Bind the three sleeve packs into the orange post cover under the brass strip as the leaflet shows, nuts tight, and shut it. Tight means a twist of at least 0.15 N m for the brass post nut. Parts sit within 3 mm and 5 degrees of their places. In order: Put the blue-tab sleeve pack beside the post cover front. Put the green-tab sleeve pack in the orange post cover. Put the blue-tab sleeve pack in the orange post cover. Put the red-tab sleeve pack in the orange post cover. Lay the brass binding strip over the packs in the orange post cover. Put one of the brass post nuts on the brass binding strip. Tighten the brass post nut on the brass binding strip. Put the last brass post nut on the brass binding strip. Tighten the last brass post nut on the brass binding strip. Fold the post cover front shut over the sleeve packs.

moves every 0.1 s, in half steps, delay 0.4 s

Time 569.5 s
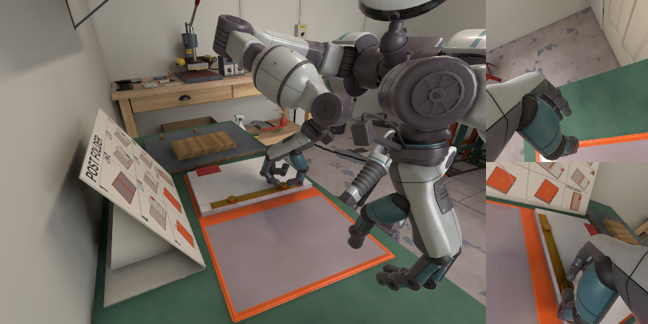C527 R525602408501600498414501552007t524537633i526575636m509554588e492507480 L549582323469590531445456571041t522472653i530412654m506411654e663529311

R500504496501614497500
R500504496501614497500t501508498i502490496m500501498e482526537
R499504496501614497500
R496504495500616496500t501509497i502489495m500500498e477518564
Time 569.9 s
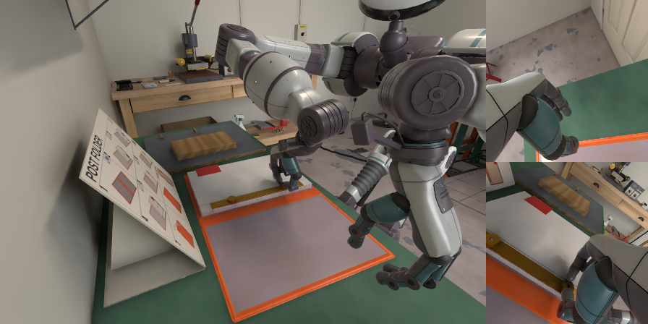C527 R526602408499600499480501598007t524538633i526575636m509554586e492513477 L549583323469590531445456571041t522472653i530412654m506411654e663529311

R496504495499616496500
R494504496499614498500e476506596
R493504498499614498500t501510496i502488493m500501498
R493504498497616497500e484492613
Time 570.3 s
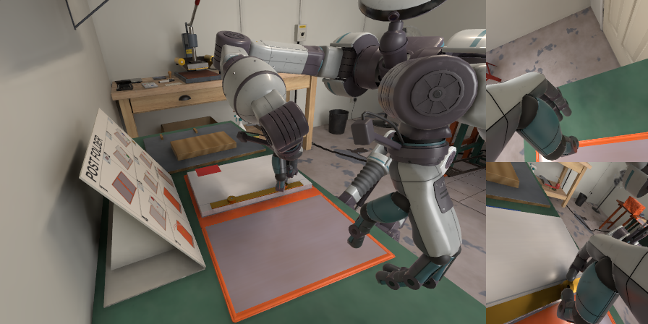C527 R527602407499600500558500581007t524538633i527575636m509555584e488517486 L549582323469590531445456571041t522472653i530412654m506411654e663528311

R491504499497616497500t502511496i503486493m500501498
R492502501497612497500
R492502501497604497500e508450591
R494502502495570498500e510456560
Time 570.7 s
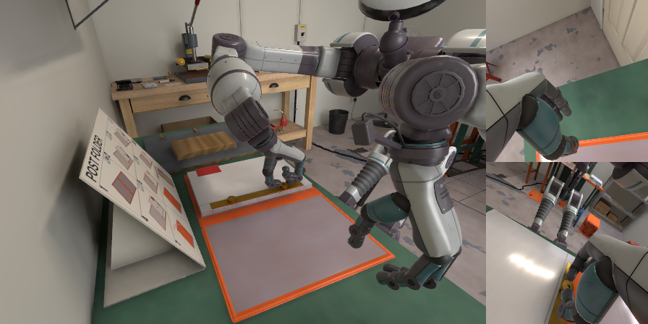C527 R526602406499600502599501512007t524538633i526576636m509555582e484516506 L549582323469590531445456571041t522472653i530412654m506411654e663529311

Rt501511495m500500498
R496502501497506499500
hold
R498502501
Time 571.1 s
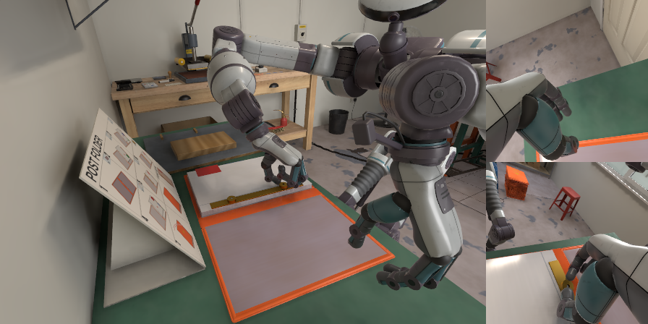C527 R525602406500600502580501440007t525538633i527576636m509556580e485507522 L549582323469590531445456571041t522472653i530412654m506411654e663528311

R500500500500500500500
hold
hold
hold
